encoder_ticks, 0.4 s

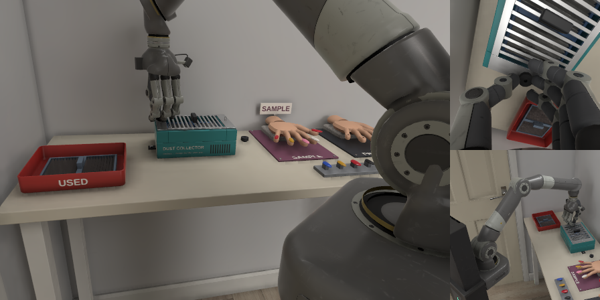R joints 0 45 -18 67 -10 83 152, 727 -119 110, 0 0 -100, -97 23 1, 20, tips 0 -21 176, 30 13 176, 0 22 179, -30 14 176. Torso joints 634. Base. Camera 31 415 347, 60 -71 -37, -75 -66 6
2047,2563,1839,2808,1934,2996,3773,20,0,-21,176,30,13,176,0,22,179,-30,14,176,634,0,0,2048

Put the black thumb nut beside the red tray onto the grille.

2020,2569,1790,2812,1974,2996,3952,5,0,-11,173,30,13,176,0,9,175,-30,14,176,634,0,0,2048
